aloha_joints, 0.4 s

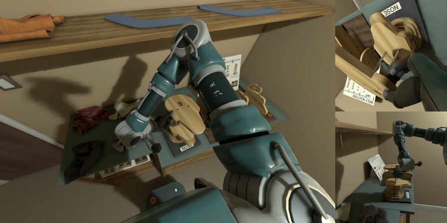R joints 104 8 -130 122 78 -108 -7, 401 -150 289, 47 -88 7, -1 -9 -100, 11, tips 14 32 124, 24 58 125, 7 58 125, -10 43 56, -22 41 51. Torso joints 811. Base. Head -20 53. Camera 123 -27 724, 56 -20 -80, -34 -94 0
[1.822, 0.142, -2.262, 2.128, 1.363, -1.885, -0.131, 0.12, 0.014, 0.032, 0.124, 0.024, 0.058, 0.125, 0.007, 0.058, 0.125, -0.010, 0.043, 0.056, -0.022, 0.041, 0.051, 0.811, 0.000, 0.000, 0.000, -0.351, 0.930]

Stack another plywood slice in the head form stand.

[1.804, 0.107, -2.286, 2.121, 1.344, -1.917, -0.066, 0.00, 0.015, 0.052, 0.117, 0.022, 0.050, 0.122, 0.006, 0.049, 0.121, -0.010, 0.042, 0.056, -0.021, 0.041, 0.051, 0.811, 0.000, 0.000, 0.000, -0.350, 0.929]
